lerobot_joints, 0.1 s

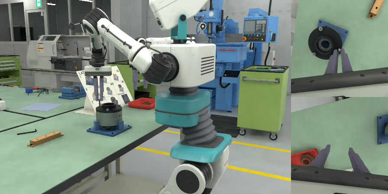R joints 117 55 -107 110 -74 90 -108, 424 -260 979, 0 0 -100, 35 94 0, 64. L joints 127 8 -131 85 -46 67 173, 482 51 960, 0 0 -100, 87 49 0, 12. Torso joints 324. Base. Camera -457 1191 1256, 49 -85 -20, -86 -50 0
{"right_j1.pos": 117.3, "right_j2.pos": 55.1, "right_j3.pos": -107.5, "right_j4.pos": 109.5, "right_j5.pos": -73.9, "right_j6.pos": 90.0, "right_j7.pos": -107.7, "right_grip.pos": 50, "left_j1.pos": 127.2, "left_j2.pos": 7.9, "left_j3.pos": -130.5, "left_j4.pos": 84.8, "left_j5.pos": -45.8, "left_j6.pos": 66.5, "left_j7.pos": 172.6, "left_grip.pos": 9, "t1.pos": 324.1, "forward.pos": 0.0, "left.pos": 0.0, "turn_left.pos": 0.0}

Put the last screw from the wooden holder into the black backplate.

{"right_j1.pos": 117.4, "right_j2.pos": 55.1, "right_j3.pos": -107.5, "right_j4.pos": 109.5, "right_j5.pos": -73.8, "right_j6.pos": 90.0, "right_j7.pos": -107.7, "right_grip.pos": 51, "left_j1.pos": 126.9, "left_j2.pos": 6.5, "left_j3.pos": -133.3, "left_j4.pos": 85.6, "left_j5.pos": -44.7, "left_j6.pos": 63.1, "left_j7.pos": 172.1, "left_grip.pos": 0, "t1.pos": 323.9, "forward.pos": -0.1, "left.pos": 0.0, "turn_left.pos": 0.0}
